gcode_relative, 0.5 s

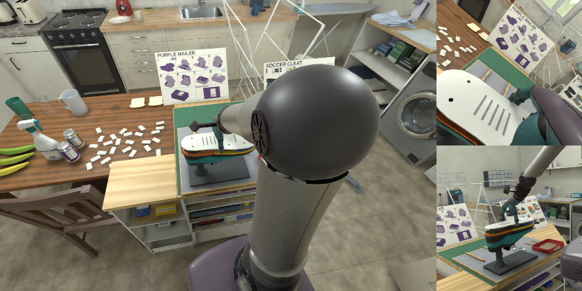R 497 -32 231, 2 0 -100, 99 -14 2, 88, tips 16 -4 124, 24 98 126, 6 100 125, -10 43 56, -22 42 51. Base. Camera 16 129 783, 62 -20 -76, -31 -95 0

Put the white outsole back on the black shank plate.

G91 G1 X-0.1 Y0.9 Z-0.8 A-0.8 B0.4 C0.1 S73.6
